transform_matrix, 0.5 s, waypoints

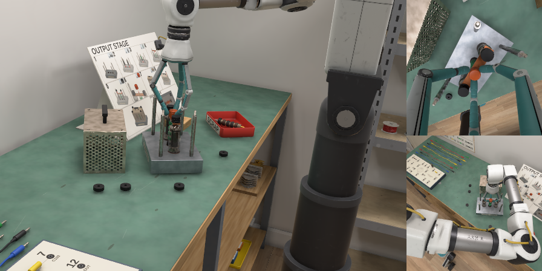R 454 -270 141, 0 0 -100, -84 -54 0, 22, tips 0 -17 199, 16 9 199, -15 8 199. Base. Camera 8 906 560, 27 -89 -36, -94 -32 9
matrix: 0.535 -0.845 0.000 0.454 -0.845 -0.535 -0.003 -0.270 0.003 0.001 -1.000 0.141; gripper: 0.022; thumb: 0.000 -0.017 0.199; index: 0.016 0.009 0.199; middle: -0.015 0.008 0.199
base: 0.000 0.000 0.000

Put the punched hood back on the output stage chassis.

matrix: 0.528 -0.849 -0.001 0.455 -0.849 -0.528 -0.001 -0.269 0.000 0.002 -1.000 0.191; gripper: 0.035; thumb: 0.000 -0.023 0.199; index: 0.021 0.012 0.199; middle: -0.021 0.012 0.199
